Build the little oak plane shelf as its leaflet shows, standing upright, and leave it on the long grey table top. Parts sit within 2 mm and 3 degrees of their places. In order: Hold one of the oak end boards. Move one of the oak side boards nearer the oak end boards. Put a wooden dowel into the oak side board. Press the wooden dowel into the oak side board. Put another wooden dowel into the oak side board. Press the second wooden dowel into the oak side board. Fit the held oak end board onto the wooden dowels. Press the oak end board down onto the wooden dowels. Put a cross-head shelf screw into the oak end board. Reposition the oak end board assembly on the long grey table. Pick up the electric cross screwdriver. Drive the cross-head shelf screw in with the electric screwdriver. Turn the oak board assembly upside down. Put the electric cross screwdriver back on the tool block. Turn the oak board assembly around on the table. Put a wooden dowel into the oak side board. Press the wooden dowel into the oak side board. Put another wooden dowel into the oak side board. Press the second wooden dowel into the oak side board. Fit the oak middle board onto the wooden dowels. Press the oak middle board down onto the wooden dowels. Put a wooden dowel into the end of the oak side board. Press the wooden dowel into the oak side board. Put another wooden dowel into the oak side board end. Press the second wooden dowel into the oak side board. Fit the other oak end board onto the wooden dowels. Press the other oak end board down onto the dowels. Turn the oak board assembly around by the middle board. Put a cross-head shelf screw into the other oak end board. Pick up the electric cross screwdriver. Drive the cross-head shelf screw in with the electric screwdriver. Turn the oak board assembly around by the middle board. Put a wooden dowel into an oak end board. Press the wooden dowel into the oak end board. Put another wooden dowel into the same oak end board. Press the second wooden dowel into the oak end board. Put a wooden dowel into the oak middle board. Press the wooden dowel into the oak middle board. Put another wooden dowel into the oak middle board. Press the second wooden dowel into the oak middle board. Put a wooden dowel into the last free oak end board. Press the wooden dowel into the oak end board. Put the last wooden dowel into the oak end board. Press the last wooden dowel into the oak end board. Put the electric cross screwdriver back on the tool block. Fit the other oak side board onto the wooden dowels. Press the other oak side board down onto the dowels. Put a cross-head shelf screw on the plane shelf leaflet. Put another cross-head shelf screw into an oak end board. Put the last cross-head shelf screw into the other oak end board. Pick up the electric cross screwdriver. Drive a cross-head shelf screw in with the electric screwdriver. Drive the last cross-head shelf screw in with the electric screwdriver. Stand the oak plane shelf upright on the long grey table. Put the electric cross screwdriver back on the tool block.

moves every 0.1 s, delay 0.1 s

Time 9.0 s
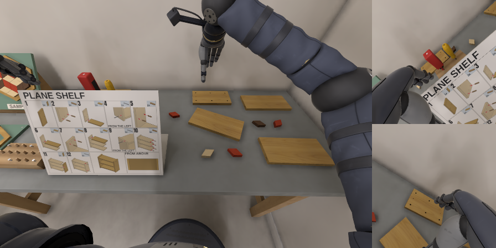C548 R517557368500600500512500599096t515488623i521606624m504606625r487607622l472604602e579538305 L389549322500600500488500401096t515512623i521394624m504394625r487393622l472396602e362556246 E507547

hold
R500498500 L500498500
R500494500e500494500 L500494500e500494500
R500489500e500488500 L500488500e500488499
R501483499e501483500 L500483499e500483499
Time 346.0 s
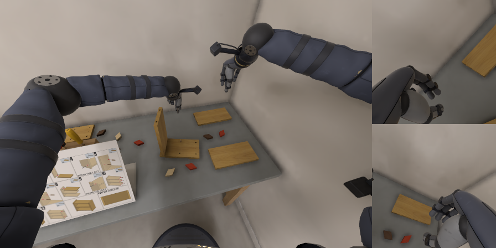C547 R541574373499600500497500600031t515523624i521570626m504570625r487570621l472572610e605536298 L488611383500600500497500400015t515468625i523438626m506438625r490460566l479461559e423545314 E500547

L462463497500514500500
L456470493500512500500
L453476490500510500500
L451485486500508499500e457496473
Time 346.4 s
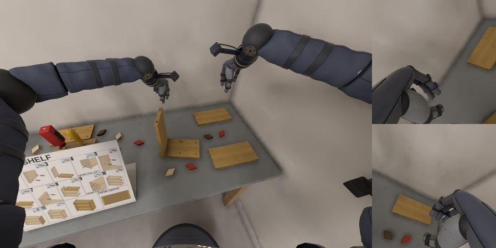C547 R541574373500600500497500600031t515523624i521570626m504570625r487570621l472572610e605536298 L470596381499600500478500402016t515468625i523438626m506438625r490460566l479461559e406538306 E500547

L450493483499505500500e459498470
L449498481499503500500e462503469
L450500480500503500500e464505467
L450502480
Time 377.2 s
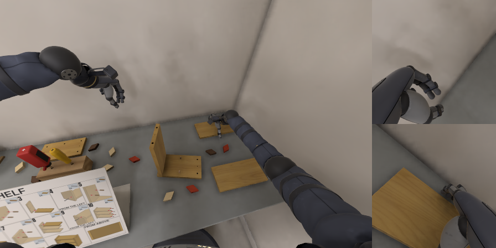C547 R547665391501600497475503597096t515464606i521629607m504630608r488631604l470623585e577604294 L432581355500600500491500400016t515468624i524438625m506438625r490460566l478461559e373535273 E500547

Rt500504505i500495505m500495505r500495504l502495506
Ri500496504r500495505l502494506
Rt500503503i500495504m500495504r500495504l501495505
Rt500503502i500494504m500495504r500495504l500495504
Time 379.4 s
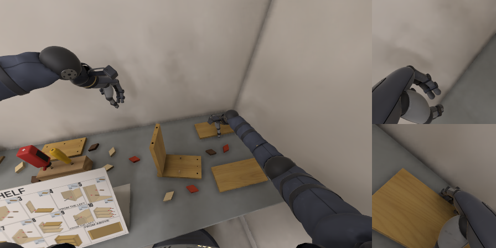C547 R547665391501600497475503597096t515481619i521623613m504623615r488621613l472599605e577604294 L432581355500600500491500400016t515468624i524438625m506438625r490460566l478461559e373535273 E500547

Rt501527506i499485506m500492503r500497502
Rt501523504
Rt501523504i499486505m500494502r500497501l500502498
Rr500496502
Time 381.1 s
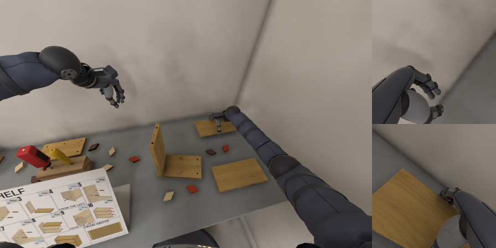C547 R547657391499600497475503597096t516488622i521618616m504618616r488619614l473610598e580603294 L432581354500600500491500400016t515468624i524438625m506438625r490460566l478461559e373535272 E500547

R490472487498502515500
R489479486498502517500
R488481486498502518500
R488482486498502518500
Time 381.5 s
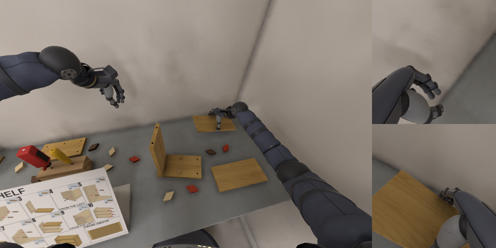C547 R541645385477597495478500598096t515488621i521618616m504619616r488619614l473610598e585605290 L432581354500600500491500400016t515468624i524438625m506438625r490460566l478461559e372535273 E500547

R488482485498503518500
R489482485498503518500
R488483485498502518500
R488483485498502518500
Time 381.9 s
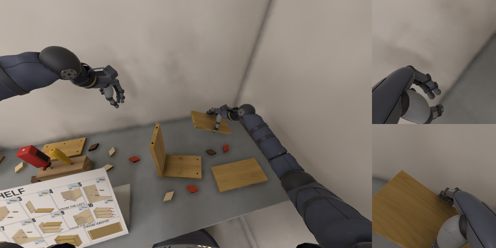C547 R535637379451587494483497598096t514488621i521618616m503619616r488619614l473610598e589609284 L432581354500600500491500400016t515468624i524438625m506438625r490460566l478461559e373535273 E500547

R488483486498502518500
R487483486498502518500
R487484485497502518500
R487484484498502518500t502523504i500486505
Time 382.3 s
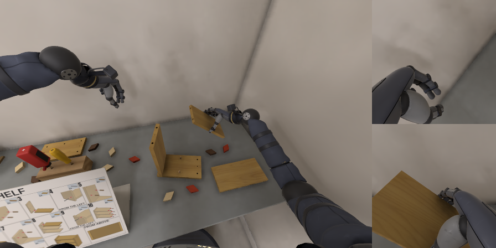C547 R528630372429570493487496599096t514488621i521618616m503619616r487619614l473610598e589614278 L432581354500600500491500400016t515468624i524438625m506438625r490460566l478461559e372535272 E500547

R487484485498503518500e498511483
R487484485498503518500
R487484485498502518500
R486484485498502518500
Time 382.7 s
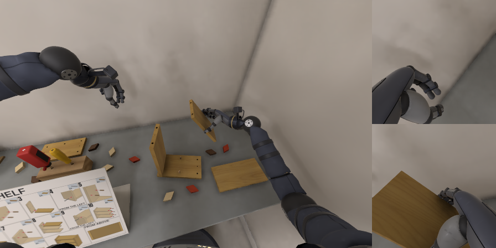C547 R522622366412548495492496600096t514488621i521618616m503618616r487619614l473611598e588619270 L432582354500600500491500400016t515468624i524438625m506438625r490460566l478461559e372535273 E500547

R486484485498502518500t503523504r500497501
R486485484498502518500
R486485484498502518500
R486485485498503517500
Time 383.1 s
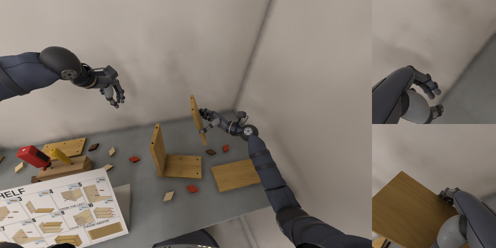C547 R515615359403522497497498600096t514488621i521618616m503618616r487618614l473611598e582625262 L432582354500600500491500400016t515468624i524438625m506438625r490460566l478461559e373535273 E500547

R488486487498502515500
R490488489499502513500
R494493493500501508500
R498498498500500503500
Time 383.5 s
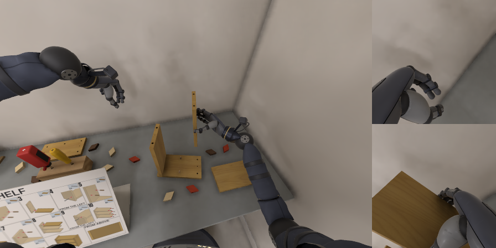C547 R510608354400501500500500600096t514488621i521618616m503618617r487618614l473611598e576630255 L432582354500600500491500400016t515468624i524438625m506438625r490460566l478461559e373535273 E500547

R500499500
hold
hold
B492500500
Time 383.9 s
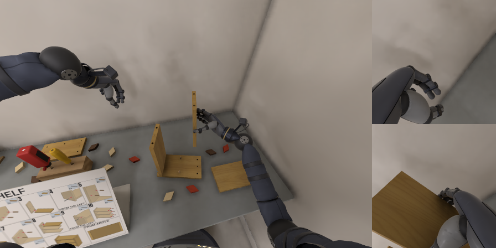C547 R510608354400500500500500600096t514488621i521618616m503618617r487618614l473611597e574630254 L432582354500600500491500400016t515468624i524438625m506438625r490460566l478461559e372535272 E500547

B477500500
B462500499
B453500499
B452500500
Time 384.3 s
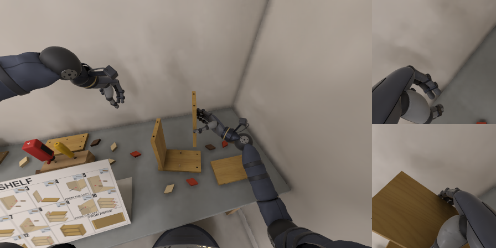C548 R510609354400500500500500600096t514488621i521618616m503618616r487618614l472611597e575630255 L432582354500600499491499400016t515468624i524438625m506438625r490460566l478461559e373535273 E500547

Rt504523504i500487505 B457500500
B470500500
B486500500
hold
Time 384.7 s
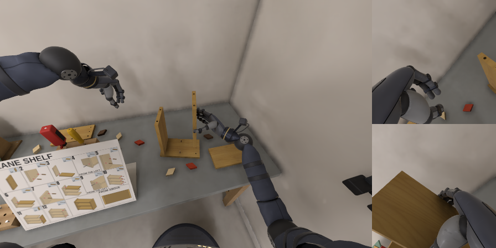C547 R510608355400500500500499600096t516488621i521618616m503618617r487618614l472612597e575630257 L432581355500600501491501400016t515468624i524438625m506438625r490460566l478461559e373535275 E500547

hold
Rt501523504
hold
hold
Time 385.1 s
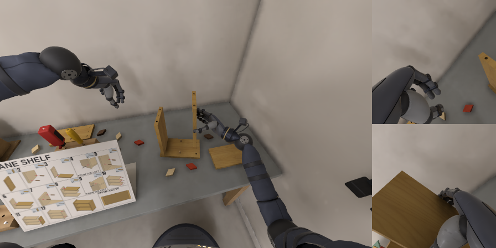C547 R510608354400500500500500600096t515488621i521618616m503618617r487618614l472612597e574630254 L432582354500600500491500400016t515468624i524438625m506438625r490460566l478461559e373535272 E500547

hold
hold
hold
hold
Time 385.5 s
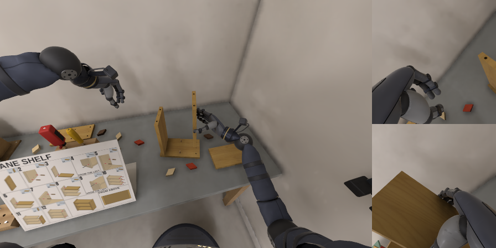C547 R510608354400500500500500600096t515488621i521618616m503618617r487618614l472612597e575630254 L432582354500600500491500400016t515468624i524438625m506438625r490460566l478461559e373535272 E500547

R489506498500500501500e495502498 L514499488500502500500t500503500i500498500m500498500
R478515498500501503500e493502498 L528500478500504500500
R471521498501501504500e491502498 L536500472500505500500m500498500
R469523499501501504500e492501501 L540501470500505500500
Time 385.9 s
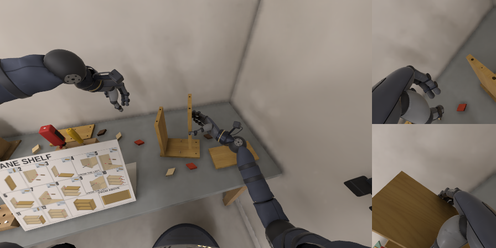C547 R504613354400497501501500600096t515488621i521618616m503618617r487618614l472612597e573631254 L440582348500600500487500401020t515471624i524436625m506436625r490460566l478461559e373534273 E500547

R472522499e493501503 L540509468500506500500
R479518499e495500504 L536518468500506500500
R489510499500500500500e497500502 L526530471500507500500
Re499500501 L516540474499507500500
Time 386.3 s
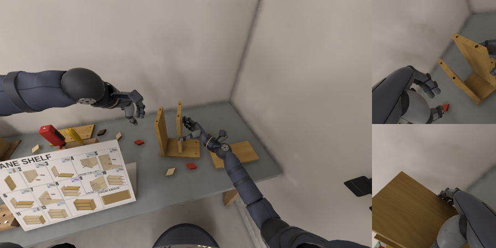C547 R493622354400494501501499600096t515488621i521618616m503618617r487618614l472612597e569631255 L456587335500600501478501402021t515471624i524436625m506435625r490460566l478461559e376532278 E500547

R500499500 L507546478499506499500
L502548482500506499500
L500550484500506500500
L500550484500505500500e498523502
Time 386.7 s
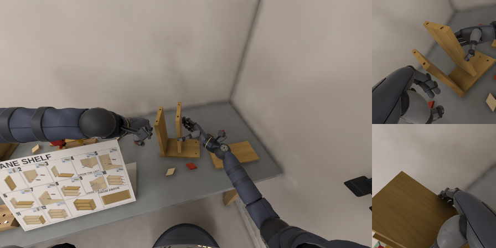C547 R493622354400494501501499600096t515488621i521618616m503618617r487618614l472612597e569631255 L459608326500600500469500405021t515471624i524436625m506435625r490460566l478461559e376541280 E500547

L500550484500505500500e499523502
Re499500500 L500549484500505500500e499526501
L500543485500505500500e500525500
L500534488500504500500e499518500
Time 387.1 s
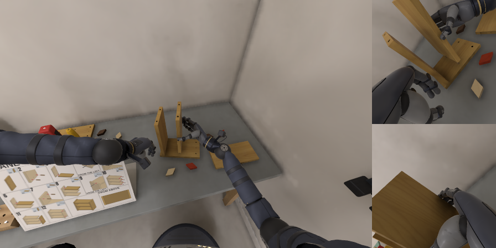C547 R493622354400494501501499600096t515488621i521618616m503618617r487618614l472612597e569631255 L459630319499600500462500408021t515471624i524436625m506435625r490460566l478461559e375552281 E500547

L500519494
hold
hold
L500499499
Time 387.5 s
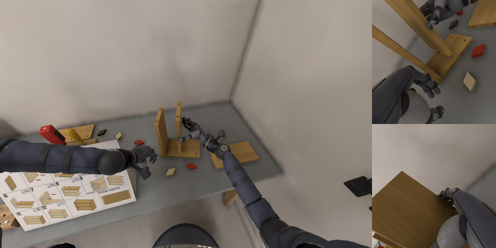C547 R493622354400494501501499600096t515488621i521618616m503618617r487618614l472612597e569631255 L459637317500600500459500409021t515471624i524436625m506435625r490460566l478461559e376557281 E500547

hold
R499504499500501500500e502501499
R500508499499502500500e502501497
R501506499499502500500e501501497
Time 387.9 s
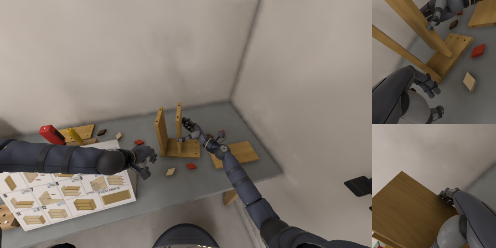C547 R492623354400494502502500600096t515488621i521618616m503618617r487618614l472612597e569631255 L459637317500600500459500409021t515471624i524436625m506435625r490460566l478461559e376557281 E500547

Re500500499
hold
hold
R499500500501500500500
R499501500
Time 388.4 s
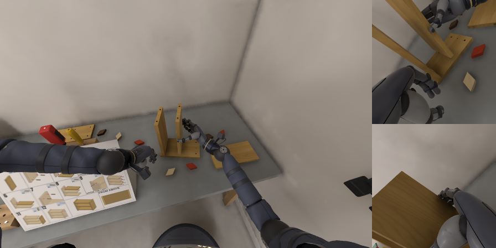C547 R493624354400494504504500600096t515488621i521618616m503618617r487618614l472612597e569631254 L459637317500600500459500409021t515471624i524436625m506435625r490460566l478461559e376557281 E500547

R500501500
R500502500
R500502500
R500502500
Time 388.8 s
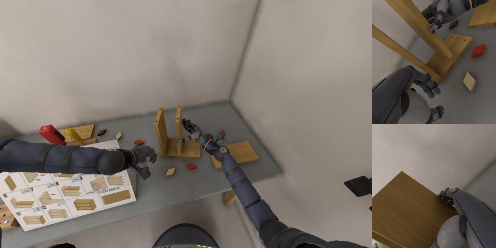C547 R492625354400494504504499600096t515488621i521618616m503618617r487618614l472612597e568631254 L459637317500600500459500409021t515471624i524436625m506435625r490460566l478461559e376557281 E500547

R501502500
R501502499
hold
hold
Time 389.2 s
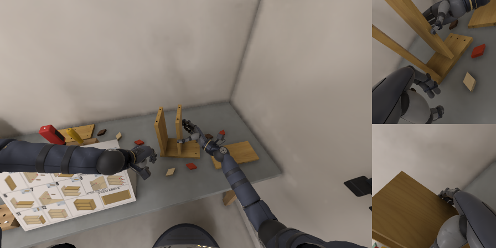C547 R493626354400494504504499600096t516488621i521618616m503618617r487618614l472612597e567632253 L459637317500600500459500409021t515471624i524436625m506435625r490460566l478461559e376557281 E500547

Rt500523503i500488504m501495501r500497502
hold
R500501500t500517503i500491503m500497501r500498501
Rt500506502i500497502m500499501r500499500l500501500
Rt500499500i500501500m500501500r500501499
Rt500498499i500502499m500502498r500502498l500502498
Rt500497499i500503498m500503497r500504497l500503497
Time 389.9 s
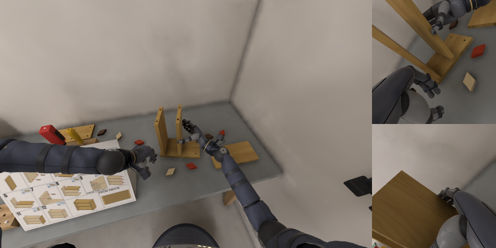C547 R493627354400494504504499600096t516487621i521619616m504619616r488619614l472612597e567632254 L459637317500600500459500409021t515471624i524436625m506435625r490460566l478461559e376557281 E500547

Rt504495498i500504496m500504496r500505496l500504496
Rt497488493i500505495m500506496r500505496l499509491
Rt497486492i500504497m500504498r500504497
Rl499505495
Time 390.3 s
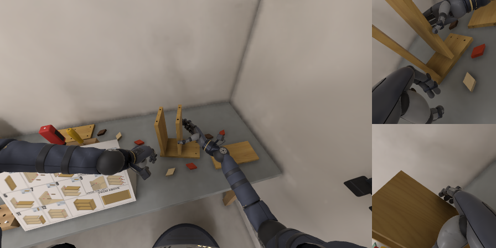C547 R493627354400494504504499600096t518480618i521624612m504624612r487624610l472618591e567632253 L459637317500600500459500409021t515471624i524436625m506435625r490460566l478461559e376557281 E500547

Rt500494496
Rt500497497
Rr500501500
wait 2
R509497500
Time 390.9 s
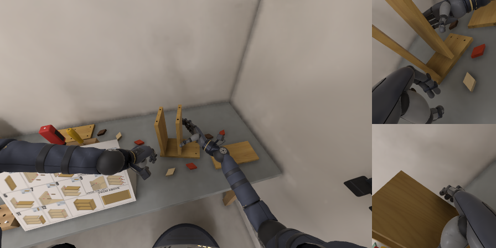C547 R492627354400494504504499600096t515467610i521626611m504626611r487627608l470623586e567632253 L459637317500600500459500409021t515471624i524436625m506435625r490460566l478461559e376557281 E500547

R517496500e518497500
R520496499e520497500
R519495499e514498498
R511497499e507499498
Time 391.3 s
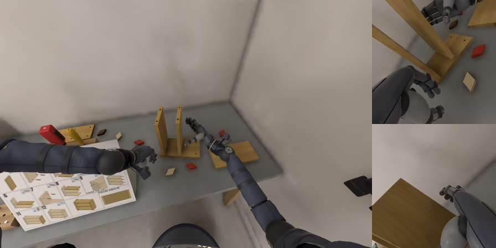C547 R499625354400494504504499600096t515467610i521626611m504626611r487627608l470623586e573631253 L459637317500600500459500409021t515471624i524436625m506435625r490460566l478461559e375557281 E500547

Re502499500
R499500500
hold
hold
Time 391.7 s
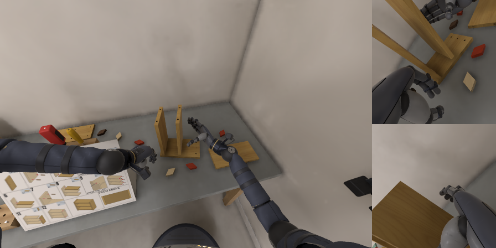C547 R501625354400494504504499600096t515467610i521626611m504626611r487627608l470623586e575630253 L459637317500600500459500409021t515471624i524436625m506435625r490460566l478461559e376557281 E500547

Rt501502502i500497503m501499501r500498501
Rt501507507i501491508m501495505r500476508l501492508
Rt501514510i502486511m502488510r500436499l504459520
Rt502516510i502484510m502483511r502423472l507426503
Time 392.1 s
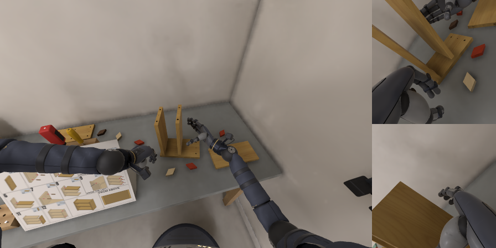C547 R501625354400494504504499600096t515472615i522621616m504623615r487611614l471617592e575630253 L459637317500600500459500409021t515471624i524436625m506435625r490460566l478461559e376557281 E500547

Rt500513507i501487507m502485509r502445455l507429467
Ri501493503r502478465l505460457
Rr501495485l502491473
Rr501499495
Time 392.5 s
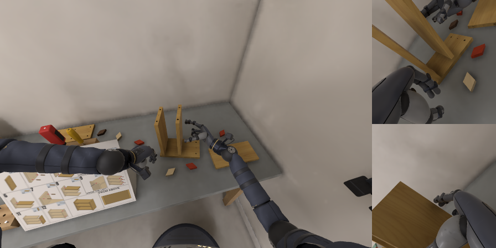C547 R501625354400494504504499600096t516487623i524606624m507606625r489541572l479538566e575630253 L459637317500600500459500409021t515471624i524436625m506435625r490460566l478461559e376557281 E500547

Rl501500498
Rr500500498l501500498
Rr500500498
Rr500500498l500500498
Rr500500498
hold
Rl500501499
hold
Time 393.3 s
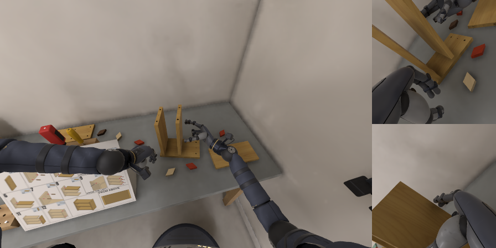C547 R501625354400494504504499600096t516488623i524606624m507606626r490541567l479539560e575630253 L459637317500600500459500409021t515471624i524436625m506435625r490460566l478461559e376557281 E500547

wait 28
R499493496500503495500t499512501i500490501m500493499 L499484505500504500500
R498486492500506489500t499517501i500485501m500488499 L498468509500507500500
R499484491501506489500t500515501i500487501m500489500 L498466508500507500500
R499485491502504492500t500512500i500489500m500487500e523489506 L499471506500506500500e496480492
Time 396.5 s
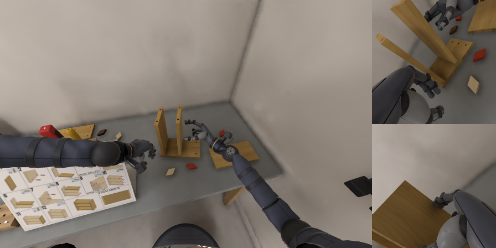C547 R501621352401505509509498600079t515501624i524593625m507597625r490541567l479539560e583628254 L459628319500600500453500412021t515471624i524436625m506435625r490460566l478461559e374553279 E500547

R498486492501504493500t500514500i500488500m500487500 L499474507500505500500e496481493
R497486492501505491500t500514500i500490500m500488500 L497472508500506500500e497482492
R496483490501507488500t500512500i500489500m500488500 L496463510500508500500e497478490
R497479489501509485500t500509500i500488500m500488500e461514482 L496453512500509500500
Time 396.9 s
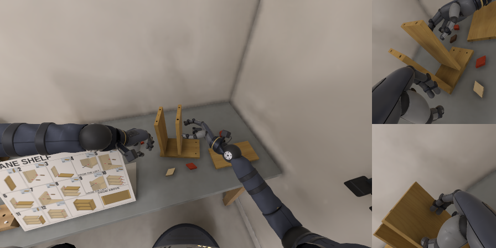C547 R500615348403517516516495599049t515517624i524580626m507582625r490541567l479539560e582629250 L458615322500600500445500416021t515471624i524436625m506435625r490460566l478461559e372544275 E500547

R498478488501510483500t500509500i500487500m500488500e472508492 L497449513500510500500
R498477488502509483500t500508500i500494500m500489500e484503502 L497450514500511500500
R496477488502509483500t500503500i500495500m500495500e492500510 L497450514499511500500
R496477488501509483500m499500500e496497519 L497450514499510500500
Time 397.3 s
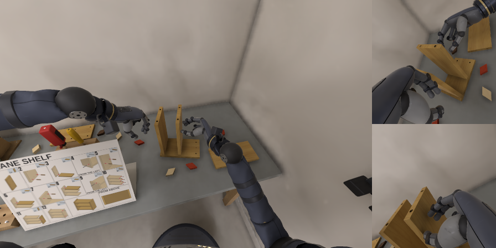C547 R499606344413540530527487595025t515527625i524568626m507567625r490541567l479539560e570633246 L456593329500600501433500426021t515471624i524436625m506435625r490460566l478461559e371534270 E500547

R496477488501509484500t501510497i499492498m499496498r500500498l500500499e498495526 L498450514500511500500
R495477488502509484500t500501500i500498500m500499500r500499499l500500499e498492533 L501451516500512500500
R495477488502509484500t501508498i499496499m500495499r500500498e497488540 L507456522499512500500
R495478488501509483500t501514496i499494498m500493498r500500497l500500498e495484546 L513463530499513500500
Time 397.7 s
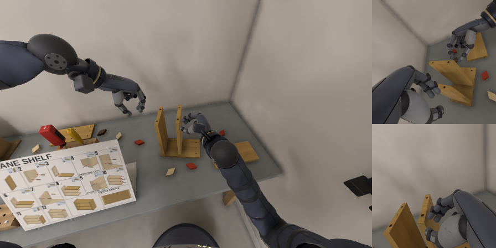C547 R497596338431558543537477590017t515532624i524562625m506565625r490540566l479539559e569631257 L456571336500600501421500439021t515471624i524436625m506435625r490460566l478461559e374528271 E500547

R496479489501509483500t500497501i500502500m500501501r500500501l500500501e491479550 L521476537500513500500
R495478489501509483500i501505501e481479545 L527487541500512500500
R495478489501508483500e470480537 L531497542500511500500
R495480489501507483500e464484527 L533504539501511500500
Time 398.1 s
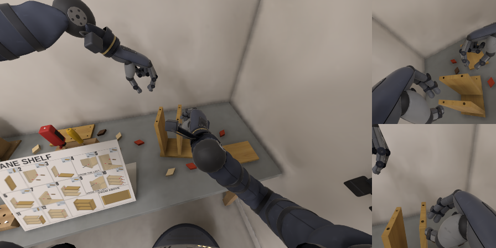C547 R496587333454571553542465584017t515531624i524563625m506564625r490540566l478539559e563623276 L466562352500600499411500455021t515471624i524436625m506435625r490460566l478461559e386522285 E500547

R498487492500505483500e474486521 L535513533501512500500
R503496497500501484500 L537522526501512500500
R513513508500492488500 L537532517501511500500
R520528517498485492500 L536537508501511500500
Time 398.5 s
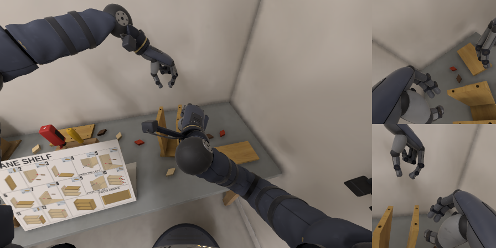C547 R498583331474579555536455582020t515529624i524564625m506565625r490540566l478539560e554616286 L482569365500600500404500472021t515471624i524436625m506435625r490460566l478461559e404526301 E500547

R519529518497482495500 L535540502500511500500
R512522515498482496500 L531540500500509500500e523520515
R504512511498482495500 L519538500501506500500e514518509
R498505507498482494500 L507532500501503499500e506514505
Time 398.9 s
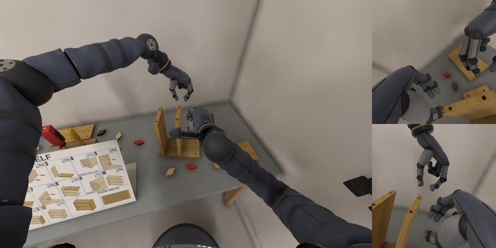C547 R504595338469584545510456589020t515529624i524564625m506565625r490540566l478539560e574618279 L495586366499600500401499487021t515471624i524436625m506435625r490460566l478461559e415536310 E500547

R494499505498482493500 L501518500e501509502
R492496504498483493500
R492495504498483493500 L500499499500500500500
R492495504498483493500
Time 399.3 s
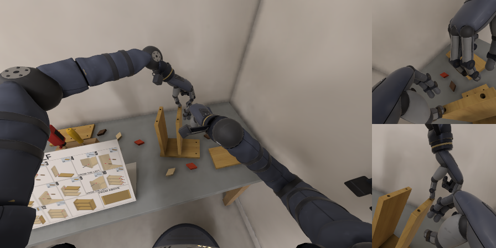C547 R501594340468589533481459589020t515529624i524564625m506565625r490540566l478539560e583612283 L497593367500600500401500488021t515471624i524436625m506435625r490460566l478461559e417540311 E500547

R492495504498483492500
R492495504498483492500
R492495504498484493500
R491495503498484493500
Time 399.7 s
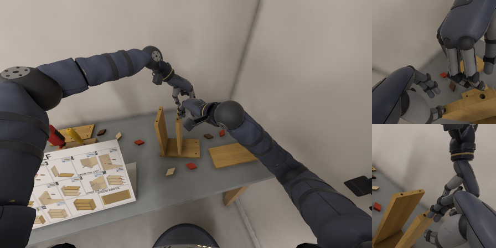C547 R498592342472593523454466582020t515529624i524564625m506565625r490540566l478539560e585605290 L497593366500600500401500488021t515471624i524436625m506435625r490460566l478461559e417540311 E500547

R491495503498483492500
R491495503498483492500
R491495504498483493500
R491495504498483493500
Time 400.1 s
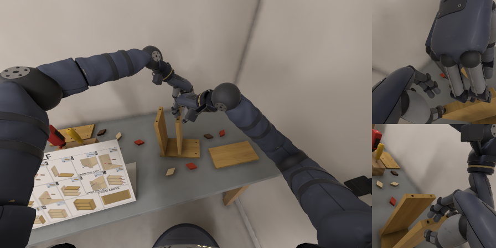C547 R494590343479597513431476568020t515529624i524564625m506565625r490540566l478539560e584597297 L497593366500600500401500488021t515471624i524436625m506435625r490460566l478461559e417540311 E500547

R491495503498483493500
R491495503498484492500
R492495503498484492500
R491495503498483493500
